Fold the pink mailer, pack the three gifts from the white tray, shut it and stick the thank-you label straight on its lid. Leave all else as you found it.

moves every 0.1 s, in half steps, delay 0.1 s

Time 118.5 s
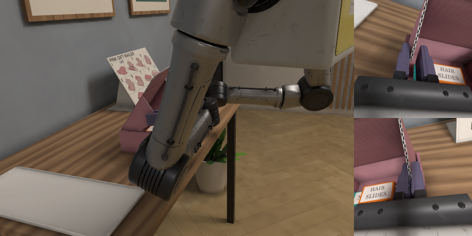C519 R489574519406514532532503595002e614567493 L474574467404514525525497597014e488570380

L500500497494506500500
L509500492493508502500e501502483
L534496484494508500500e532512474
L549488473493508489526e540516468
L540480458484512463500e523512457
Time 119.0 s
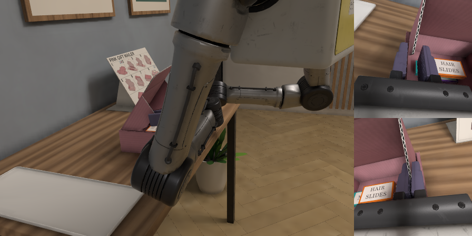C519 R489574519406514532532503595002e614567493 L479573465406515530530501595024e490571377

R500502500 L514472446470516439500e532512446
L490468440463520422500e570518451
L484466442465524421500e592520483
L485466459470524439500e564512517
L487468478476524457500
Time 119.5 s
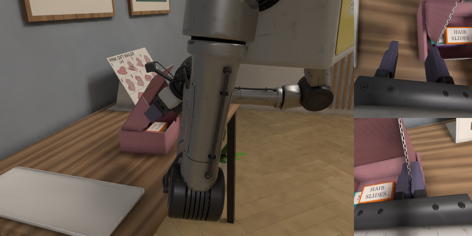C519 R489574519406513532533503594002e614567492 L480565451438572532548502588046e504575367

L485468490479522466500e501496555
L485464496481524473500e566498586
L491468505484524482500e617492606
L499484507491516489500e595488580
L499494504e541492535
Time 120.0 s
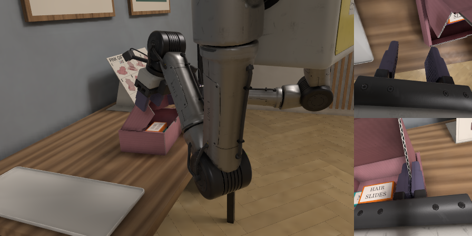C519 R489574519406513532533503595002e614567492 L477557450466590529566501575046e518574384

hold
hold
hold
hold
hold
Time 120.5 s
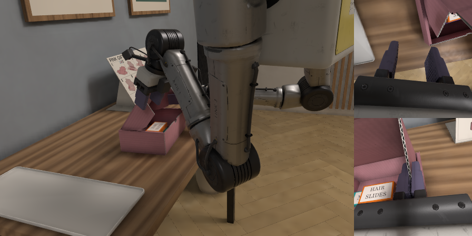C519 R489574519406513532533503594002e614567492 L476557450466590528567502574046e524573389

L483496496509508508500
L462488492518518515500
L443482487529526522500
L437476489532532524500
L444466495527538520500
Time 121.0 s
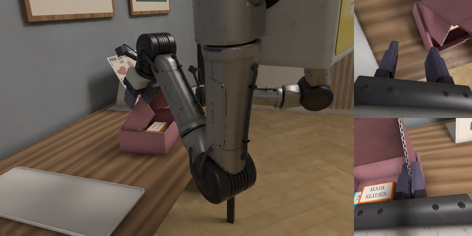C519 R489574519406514532533503594002e614567492 L468554448461580546577500564046e520575382

L457456508518542515500
L474446525503548505500
L489440541490552497500
L497436547484554494500e369458565
L502442551480552496500e360442552
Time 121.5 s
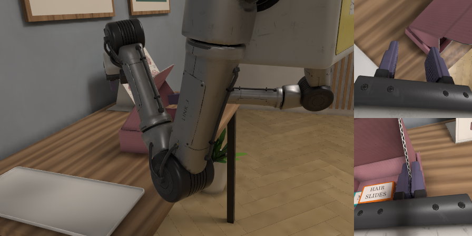C519 R489574519406513532533503594002e614567492 L460541454481575564596501527046e499573381

L511460559471542504500e360428542
L523480572463532510500e360410539
L533496582456526515500e366390547
L535504586452522520500e384374567
L535506589452520523500e415366588
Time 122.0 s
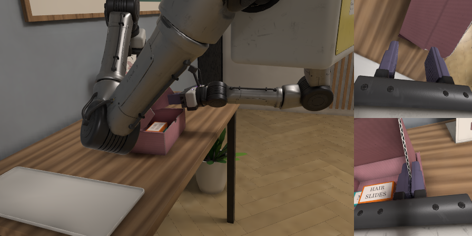C519 R489574519406514532533503595002e614567492 L465534472493591540599511492046e462552394

L535508589454520521500e449370601
L539514585459518518500e479382600
L539524577467514514500e501402589
L535532558482508509500e510434563
L530532538e510468535
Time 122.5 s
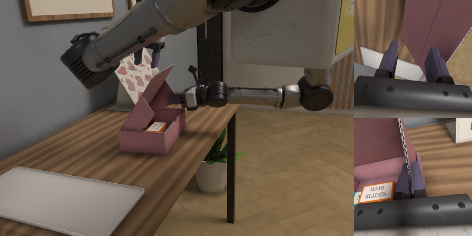C519 R489574519406513532532503595002e614567492 L474537494480598507594521471046e451520418

L519522518500500500500e506486515
L508510506
hold
hold
hold
hold
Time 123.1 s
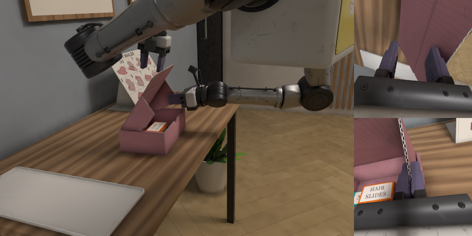C519 R489574519406513532533503595002e614567492 L477541497480598506593521471046e452515423

L507506498
L515512494e497496500
L521520494500500497500e493488499
L521522494498500493500e491486498
L521530494e494490498
L519536493e500504497
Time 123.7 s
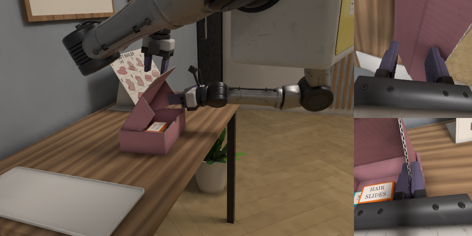C519 R489574519406513532533503595002e614567492 L481544496482598506594519471046e451514423

L514542493e504516495
R500498500498500496516 L508544496e505520494
L503530497
hold
L498506499
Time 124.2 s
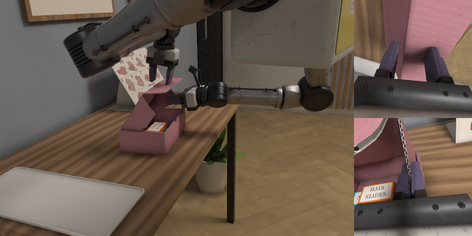C519 R489574519406513532533503594005e614567492 L484552495483598505594517471046e451516422

hold
hold
R500502500500500500504
R507500501503498500500
R518498500507494498500
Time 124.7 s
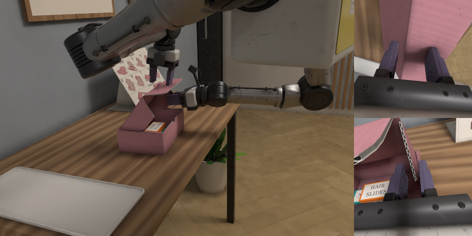C519 R489574519406514532533503594022e614567493 L484553495483598505594517470046e451516422

R538494495507494498500
R551492496502494494540
R550496524492498472540e546440585
R542500562482500446540e521394653
R527504577476500433540
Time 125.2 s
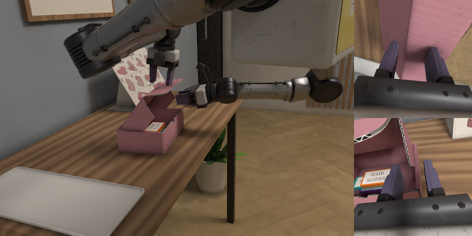C519 R499573519407522528529500596040e624559501 L484553495483598505594517471046e452516422

R509512565473498430540
R491520545470496430536
R471522531464494425500
R454522524458492423500
R445520516456490424500
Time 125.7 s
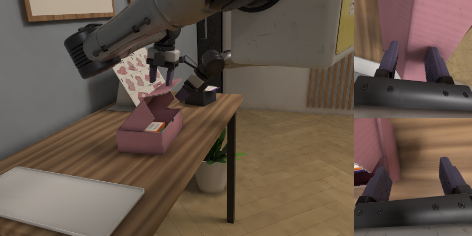C519 R500577535439578513529506596085e610534534 L484553495483598505594518471046e451516422

R446518512457488427500
R455518504465490439500
R470526496478494461500
R485532490490498481500
R498530493496500492500
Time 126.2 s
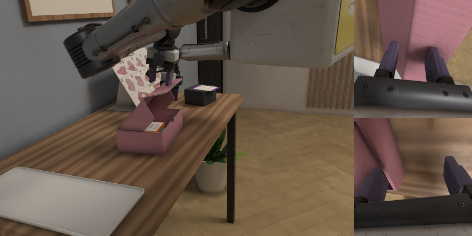C519 R488583537490597480528522593094e573531535 L484553495483598505594518471046e452516422

R500522497
R500520497
R500518497
hold
hold
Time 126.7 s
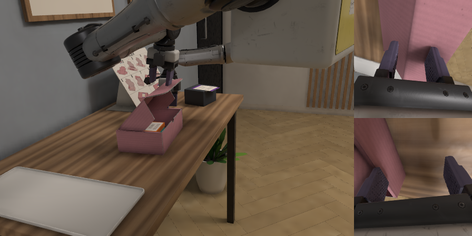C519 R487587536493597477529524593094e570532533 L484553495483598505594518471046e451516422

hold
L503514497
L504526493500498500500
L501532493
L497532495
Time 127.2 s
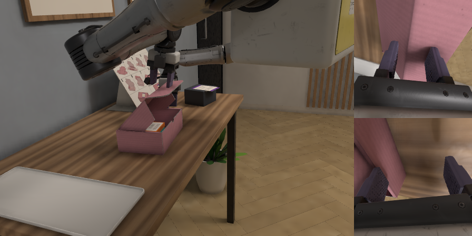C519 R487587536493597476529525593094e571532533 L485555495483598505594517471046e452517422

L494532498500500506500
L491532498502500510500
L489530501504500514500
L487530500506498518500
L487528500504498517500
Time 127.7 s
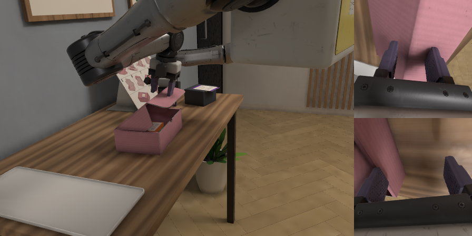C519 R487587536492597476529525592094e570532533 L484562495479598507593522471047e453520421

L489524501
L492516501
hold
hold
L493504499
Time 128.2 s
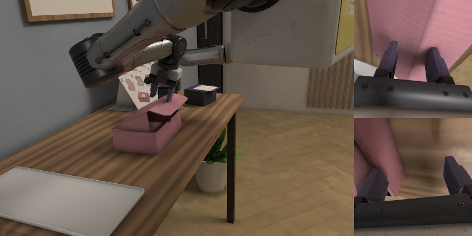C519 R487587536492597476530525592094e570532533 L483566495473596508592528472047e453521421

hold
R505518497 L498498496500504500500
R505520497 L502488494498512496500
L502476494495510491500
R505520497 L502466494493504486540
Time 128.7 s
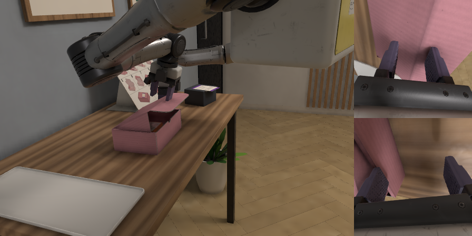C519 R487587536492597476529525592094e570533533 L483564495476597509591525467046e453521420

L504458495493500484540
L505454497494500482540
L509458495494500485540
L516468493496500486534
L519482493496500489500
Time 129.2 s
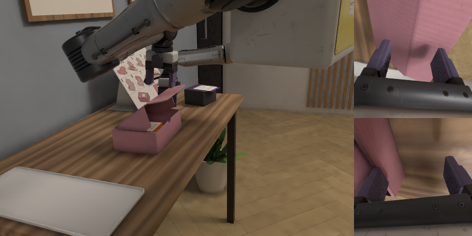C519 R487587536492597476529526592094e571533533 L485553494490599504593511466073e451517421

L515494492496500492500
L509498495
hold
hold
hold
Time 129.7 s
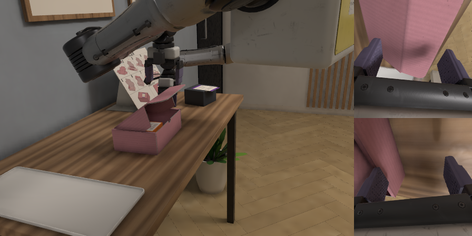C519 R487587536492597476529526592094e570533533 L487551493495600502594505465093e451518421

hold
hold
hold
L501502496
L502502494
hold
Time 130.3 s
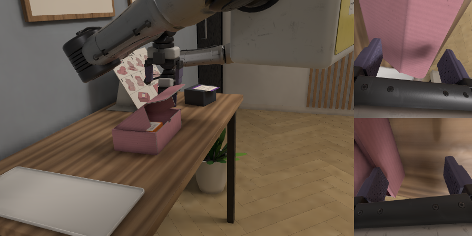C519 R487587536492597476529526592094e570533533 L487552493495600502594505465093e451518421

L503502497
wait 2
L508520494
L514538493500498500500
L511542493
L503534497
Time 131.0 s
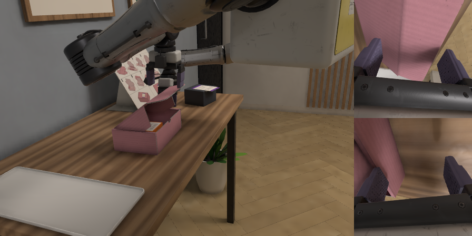C519 R487587536492597476529526592094e571533533 L489556492495600502594506466093e452520420

L489522501500500503500
L481514505502500504500
L483518504504500508500e496494499
L489530501504500511500
L492534501506500515500
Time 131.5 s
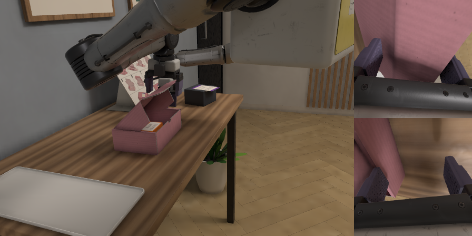C519 R487587536492597476529526592094e571533533 L486562493492600503594509466093e452522419

L487534503506500518500
L483532504508500522500
L478528505509500526500
L475520505511500530500
L472514508511500533500
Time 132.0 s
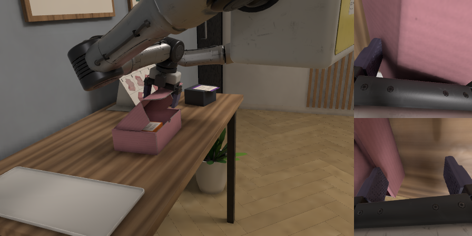C519 R487587536492597476529526592094e570533533 L482570495474596509590528468093e453523420

L472508508513500534500
L470504508513500537500
L470498508513500540500
L474496507513500537500
L486498501507500519500
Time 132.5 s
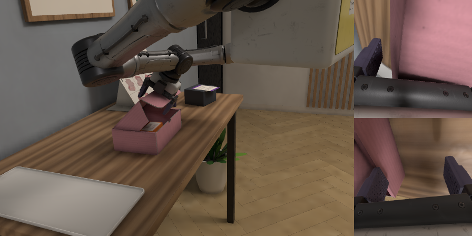C519 R487587536492597476529526592094e570533533 L475571497445581520577558473094e454521422

L503502497498500496500
L519504490487500468500
L537504484480500449500e492504488
L544494482480500446500
L544480482483500452500
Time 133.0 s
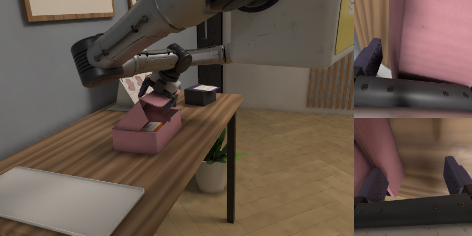C519 R487587536492597476529526592094e570533533 L476571497450585518580553471094e454521421

L544466482487500466500
L540456484494500479460
L530456489498500493460
L519462490500500500460
L509472495500500503500
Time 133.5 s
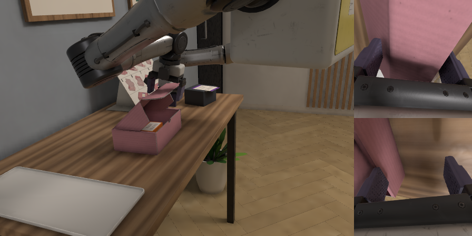C519 R487587536492597476529526592094e571533533 L487562493479597508592522467093e453521420

L500480497500500503460
L496490499500500503467
L498498499
hold
hold
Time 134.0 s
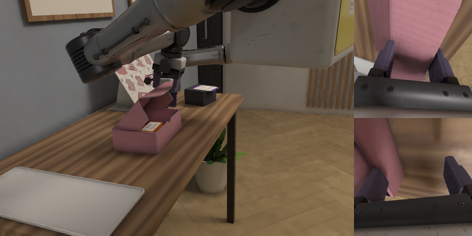C519 R487588537492597476529526592094e571533533 L488557493477597508591525467052e452519421

hold
L504502495500500500515
L508498494
L509490495
L507478495
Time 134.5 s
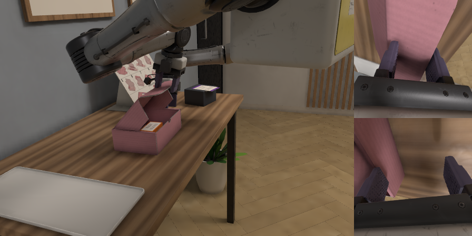C519 R487588537492597476529526592094e571533533 L488557493477597509591525467046e452519422

L503468497e489468507
L496464499498500499500e484452507
L474472507496500492500e482460500
L457488511495500488500
L467498509496500489500
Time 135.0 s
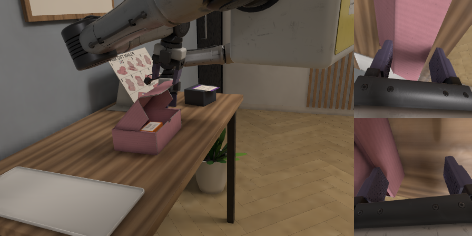C519 R487588537492597476529526592094e570533533 L487550493479597508592523467062e450511423

hold
L501500498
hold
L501504496
L507524495
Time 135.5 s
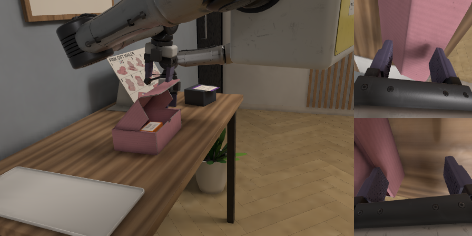C519 R487588537492597476529526592094e571533533 L483549495484598506593518466062e448510422

L511546493
L514556493502500507500
L514556493504500511500
L509554495507500516500
L503552497506500521500
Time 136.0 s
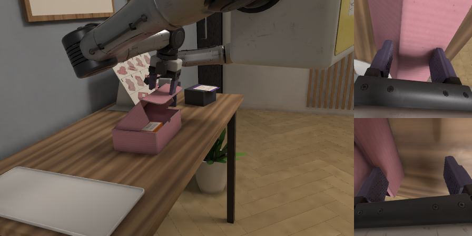C519 R487588537492597476529526592094e571533533 L485561494478597508592523467062e450516421

L493548499506500524500
L486542501508500522500
L479538503507500519500
L479532503506500515500
L486520501502500510500
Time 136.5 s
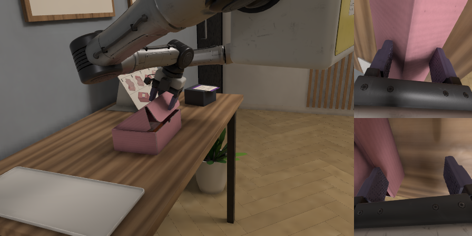C519 R487588537492597476529526592094e570533533 L483572495461591514586541469062e453520422

hold
hold
hold
L490510499502500504500
L485518503504500508500
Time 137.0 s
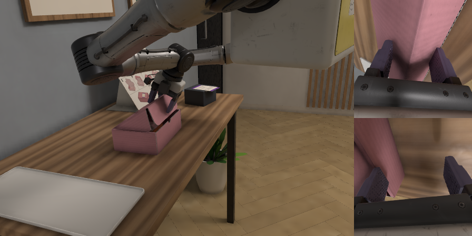C519 R487588537492597476529526592094e570533533 L482573495459590515584544469062e454520422

L486522501504500508500
L490522499502500507500
L493524499
L494522498e504504501
L497514497e502498501
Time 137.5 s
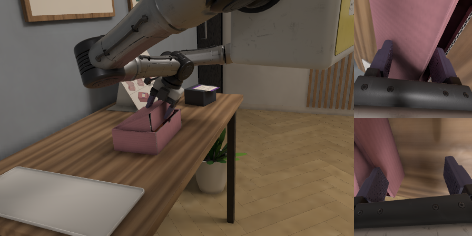C519 R487588537492597476529526592094e570533533 L479579496454587517582549470063e455522422

L497508497
hold
hold
L497504497493500484500
L500504497489500470500
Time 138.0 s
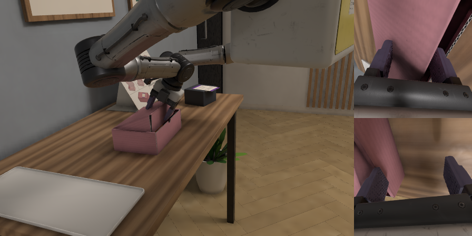C519 R487588537492597476529526592094e570533533 L479579496454587517582549470063e455522422

L505502494487500463500
L516498490485500462500
L520500488487500463500
R504516495 L523504488487500466500
R494500498507504498500 L524512486489500470500
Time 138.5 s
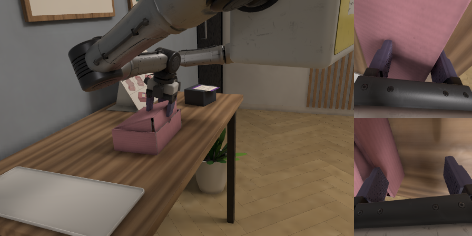C519 R487588537492597476529526592094e571533533 L481579495483598507592519467064e453523419

R485482503507510498500 L522518490491500474500
R487474510 L514518493491500479500
R495480512
hold
L501502498500500497500
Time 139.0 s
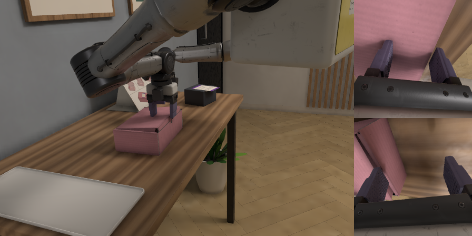C519 R485584538492597479533523592094e569531534 L485581494499600500594501466062e454526418

L501502498
R500500500
L500500500500500500500
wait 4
R507492504 L501504498498500493500
R518482510503498500460 L503510497495498488500
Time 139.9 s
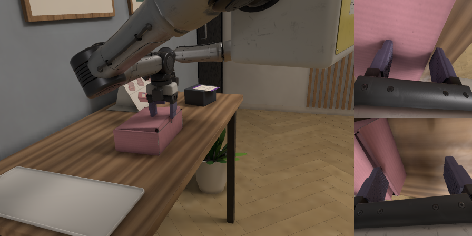C519 R485584538492597479533522592094e569531534 L485581494499600500594501466062e454526418

R537484521517490504460 L503514497494498482500
R558490533534478510460 L503510497493500481500
R585494545552468515460 L503488497493500486500
R600490558564462520460 L503470497
R609488560569460521465 L503472500
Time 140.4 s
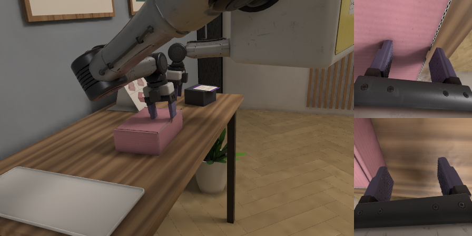C519 R497580545487599501519502598071e584528539 L485582493512599495593487467062e455528418

R608484562571460521500 L500488500
R606482560571458521500
R604480556571460521500
R598480551566462518500
R589480546560464519500
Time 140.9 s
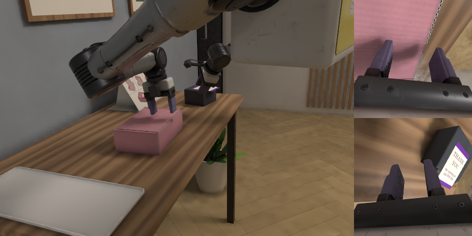C519 R525576561460577550490442581036e622516540 L485578493513599495593486467062e454526418

R577482541554468517500
R569484537548472514500
R562486531544476513500e551476477
R560488532544476513500e541484479
R553500537544476513500
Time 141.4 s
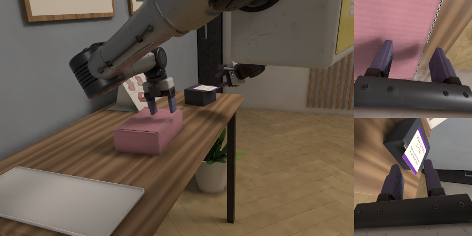C519 R545571571435541564483410541036e642505534 L485578493513599495593486467062e454526418

R539508541541476513500
R512522536528484508500
R488532527513492503500
R483522514
R492508506
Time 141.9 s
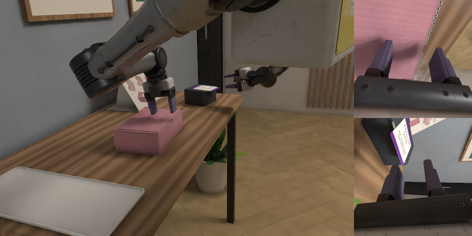C519 R553575580422518560486402511036e644510532 L485578493513599495593486467062e454526418

L502500501
hold
hold
hold
L499500502
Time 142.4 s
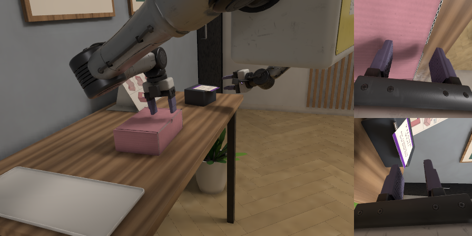C519 R552576581422518560486402511036e643512531 L485578493513599495593486467062e454526418

L497498503
hold
hold
hold
R489520507 L490494494502480501468
